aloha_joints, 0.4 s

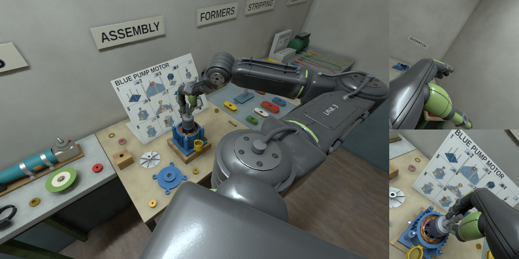R joints 90 124 -88 129 74 -56 30, 285 -506 1032, 4 0 -100, 95 -32 4, 4, tips 14 37 124, 25 55 125, 5 57 125, -10 43 56, -22 41 51. L joints 12 109 28 136 43 -73 150, 432 333 1412, 95 -26 -16, -30 -91 -29, 96, tips 15 12 123, 21 -106 124, 4 -106 125, -13 -107 122, -28 -104 102. Torso joints 456. Base. Head -65 45. Camera 54 -75 1427, 30 -64 -71, -91 -43 0
[0.210, 1.900, 0.488, 2.377, 0.756, -1.274, 2.613, 1.00, 0.015, 0.012, 0.123, 0.021, -0.106, 0.124, 0.004, -0.106, 0.125, -0.013, -0.107, 0.122, -0.028, -0.104, 0.102, 1.576, 2.164, -1.537, 2.260, 1.284, -0.978, 0.521, 0.04, 0.014, 0.037, 0.124, 0.025, 0.055, 0.125, 0.005, 0.057, 0.125, -0.010, 0.043, 0.056, -0.022, 0.041, 0.051, 0.456, 0.000, 0.000, 0.000, -1.131, 0.792]

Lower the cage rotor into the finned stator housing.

[0.212, 1.898, 0.487, 2.378, 0.756, -1.275, 2.611, 1.00, 0.015, 0.012, 0.123, 0.021, -0.106, 0.124, 0.004, -0.106, 0.125, -0.013, -0.107, 0.122, -0.028, -0.104, 0.102, 1.570, 2.165, -1.559, 2.266, 1.261, -0.956, 0.535, 0.00, 0.017, 0.055, 0.117, 0.021, 0.045, 0.121, 0.005, 0.048, 0.120, -0.010, 0.044, 0.055, -0.021, 0.041, 0.051, 0.456, 0.000, 0.000, 0.000, -1.131, 0.792]
